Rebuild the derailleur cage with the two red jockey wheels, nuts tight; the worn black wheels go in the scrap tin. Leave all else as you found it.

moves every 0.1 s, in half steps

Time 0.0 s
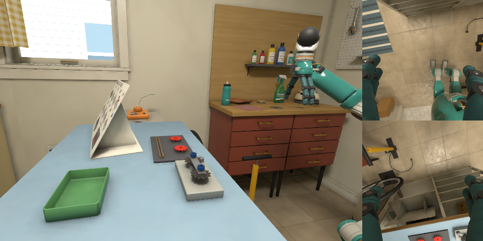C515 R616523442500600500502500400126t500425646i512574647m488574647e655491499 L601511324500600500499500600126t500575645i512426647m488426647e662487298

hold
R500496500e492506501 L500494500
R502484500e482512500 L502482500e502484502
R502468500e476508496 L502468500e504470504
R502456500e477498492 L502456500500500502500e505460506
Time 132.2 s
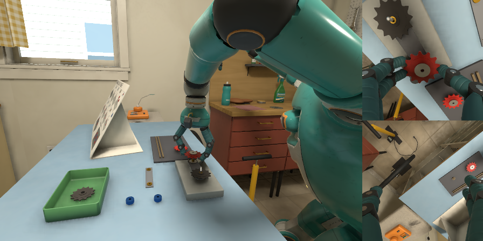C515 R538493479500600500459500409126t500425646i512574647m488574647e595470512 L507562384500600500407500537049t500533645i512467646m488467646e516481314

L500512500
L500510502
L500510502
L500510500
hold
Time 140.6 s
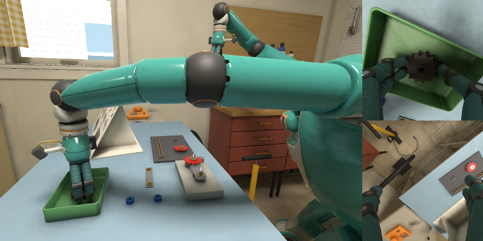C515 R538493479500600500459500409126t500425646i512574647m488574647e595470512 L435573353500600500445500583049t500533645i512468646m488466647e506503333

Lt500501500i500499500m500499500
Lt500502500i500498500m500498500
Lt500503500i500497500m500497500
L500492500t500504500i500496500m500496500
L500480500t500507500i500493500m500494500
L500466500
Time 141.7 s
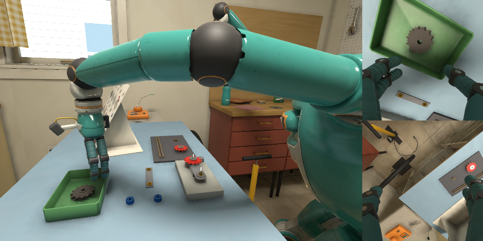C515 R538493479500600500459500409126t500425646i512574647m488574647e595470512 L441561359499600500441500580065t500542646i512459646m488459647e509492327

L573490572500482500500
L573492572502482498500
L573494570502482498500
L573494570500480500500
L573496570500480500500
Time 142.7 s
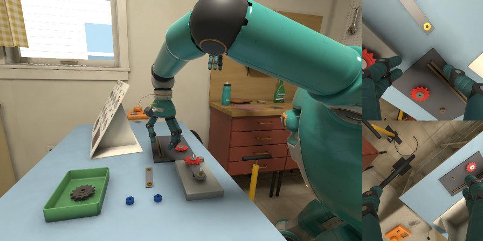C515 R538493479500600500459500409126t500425646i512574647m488574647e595470512 L483559401499600499415500553066t500542646i512459646m488459647e510481334

L556514585502482498500
L552520584500482498500e497500575
L543530570500484500500e498506566
L533536553502488500500e499510552
L519526530502492500500e499510530
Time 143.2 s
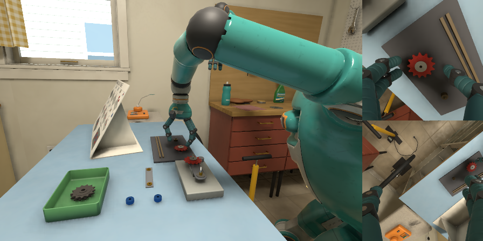C515 R538493479500600500459500409126t500425646i512574647m488574647e595470512 L496566421500600500408500540066t500542646i512459646m488459647e509482352

L507512509
hold
hold
L500508500
L500520500
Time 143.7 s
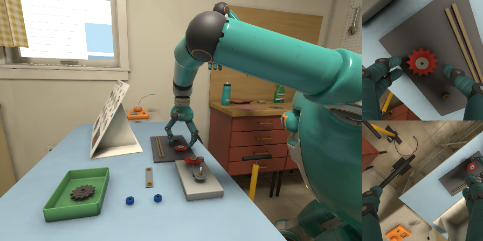C515 R538493479500600500459500409126t500425646i512574647m488574647e595470512 L497568422499600500408499538066t500542646i512459646m488459647e509483354

L498522500
L498518500
L500514500
L502510500
L502506500
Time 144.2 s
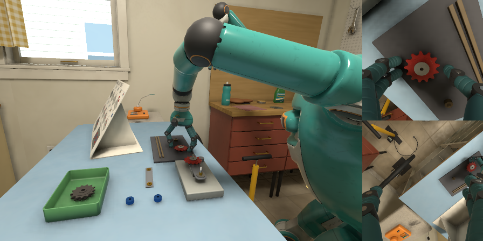C515 R538493479500600500459500409126t500425646i512574647m488574647e595470512 L497572422499600500408499538066t500542646i512459646m488459647e508486354

hold
hold
hold
L498500502t500492500i500508500m500508500
Lt500498500i500501500m500501500
Lt500495500i500504500m500504500
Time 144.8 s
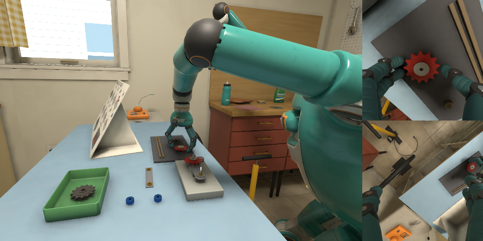C515 R538493479500600500459500409126t500425646i512574647m488574647e595470512 L496573423499600500408499538058t500538646i512463647m488462647e508486355

Lt500495500i500505500m500505500
Li500505500
Lt500495500i500505500m500505500
Lt500499500i500501500m500501500
Lt500496499i500503499m500503499
Lt500492498i500505499m500505498
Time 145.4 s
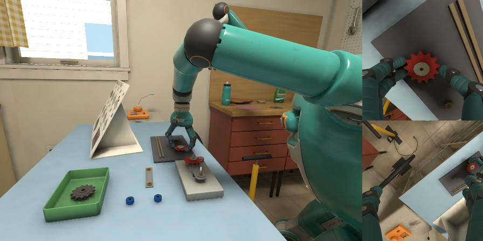C515 R538493479500600500459500409126t500425646i512574647m488574647e595470512 L496573423499600500408499538050t500534646i512466646m488467647e508486355

Li500506499m500506499
Lt500492498i500507499m500506499
L500498500
L500486500
L500470498500498500500
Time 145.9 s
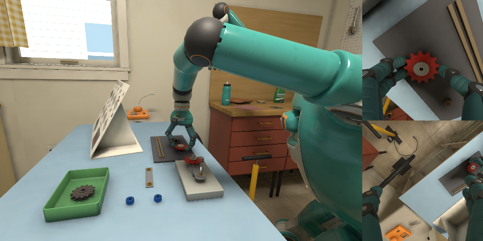C515 R538493479500600500459500409126t500425646i512574647m488574647e595470512 L496571423499600500408499538049t500533645i512466646m488467646e508485354

L503448490500496500500
L508430475500494500500
L513430451500492500500
L521444426500488498500
L528464409498488498500e520466412
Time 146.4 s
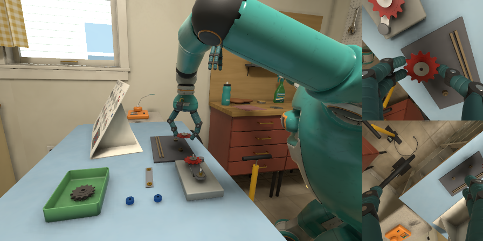C515 R538493479500600500459500409126t500425646i512574647m488574647e595470512 L500555410500600500405500530049t500533645i512466646m488467646e511476341

L529480401498488500500
L529492401500488500500
L529500401500488498500
L529504401498488500500
L529510403498488500500
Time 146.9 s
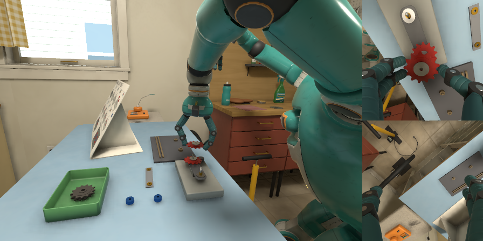C515 R538494479500600500459500409126t500425646i512574647m488574647e595470512 L509554382499600500402499519049t500533645i512466646m488467646e519474314

L525520419498490500500
L517528442498492498500
L507522469
L501510492
L500504500500500500500
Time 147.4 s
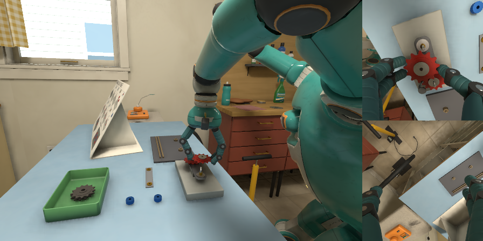C515 R538493479500600500459500409126t500425646i512574647m488574647e595470512 L512558372500600500401500515049t500533645i512466646m488467646e524478302

hold
hold
hold
L497502488
L496502476
L496502474
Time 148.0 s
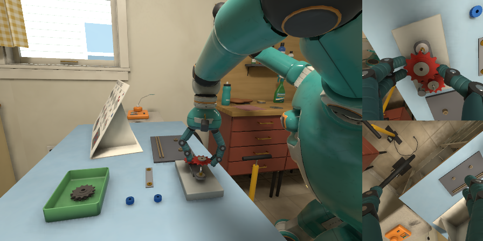C515 R538493479500600500459500409126t500425646i512574647m488574647e595470512 L511559369500600500401500515049t500533645i512466646m488467646e526479299

L496502478
L494502482
L497502488
L497508494
L500514498
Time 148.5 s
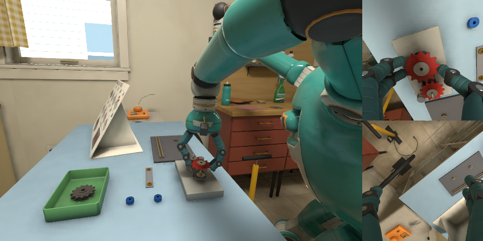C515 R538493479500600500459500409126t500425646i512574647m488574647e595470512 L511560365500600500401500515049t500533645i512466646m488467646e528481296

L500514500e497498506
L500514500e498496502
L500510500e498498502
L502510498
hold
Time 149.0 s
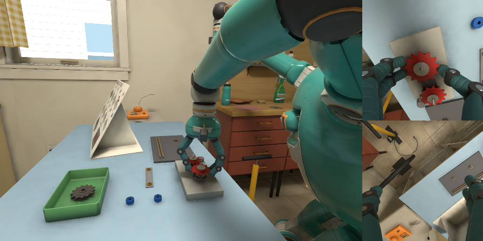C515 R538493479500600500459500409126t500425646i512574647m488574647e595469512 L511563365500600500401500515049t500533645i512466646m488467646e527481296

hold
hold
hold
L500502498
hold
L500504500
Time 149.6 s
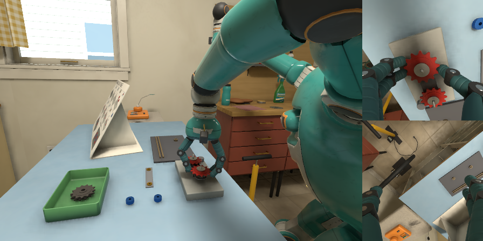C515 R538493479500600500459500409126t500425646i512574647m488574647e595470512 L511564365500600500401500515049t500533645i512466646m488467646e528481296

L500504500
L500504500
L500504500
hold
hold
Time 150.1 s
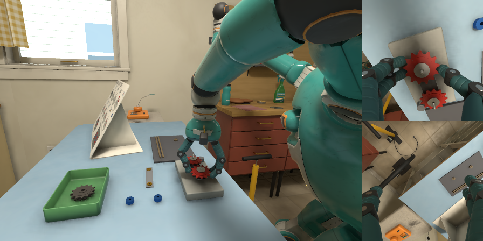C515 R538493479500600500459500409126t500425646i512574647m488574647e595470512 L511565365500600500401500515048t500533645i512466646m488468646e527481296

hold
hold
L500504500
L500508500
Lt500493499i500508499m500502500
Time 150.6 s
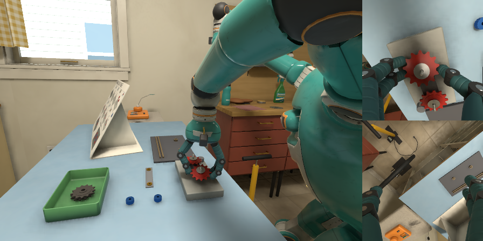C515 R538493479500600500459500409126t500425646i512574647m488574647e595470512 L511566365500600500401500515046t500532645i512467646m488471646e527481297

hold
Lt500492499m500504500
L502500500t500491499
Li500502500m500504499
Lt500495499i500501500m500501500
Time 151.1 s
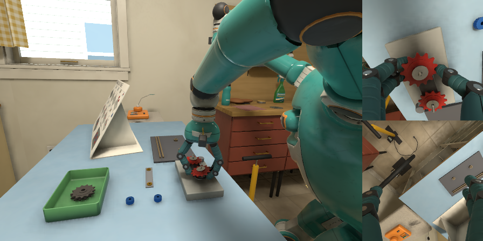C515 R538493479500600500459500409126t500425646i512574647m488574647e595470512 L510566365500600500401500514038t500529645i512473646m488475646e527481297

Lt500499499i500499500m500499500
Lt500502500m500498501
Lt500503500i500497500m500496500
Lt500503500i500496500m500495500
Lt500504500i500495500m500494500
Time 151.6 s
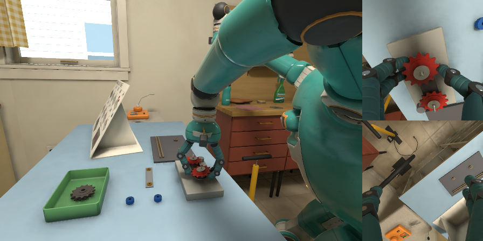C515 R538493479500600500459500409126t500425646i512574647m488574647e595470512 L511566365500600500401500515046t500534645i512470646m488471646e527481297

Lt500509500i500490501m500489501
hold
Lt500505500m500493500
Lt500501500i500497500
hold
hold
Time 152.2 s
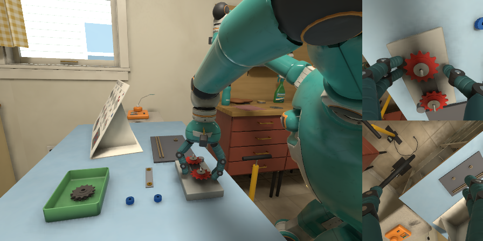C515 R538493479500600500459500409126t500425646i512574647m488574647e595470512 L511566365500600500401500515063t500541645i512461647m488461646e527481297

L500484500t500501500i500498500m500498500
L500466500
L500458500m500499500
L500460498
L500476500
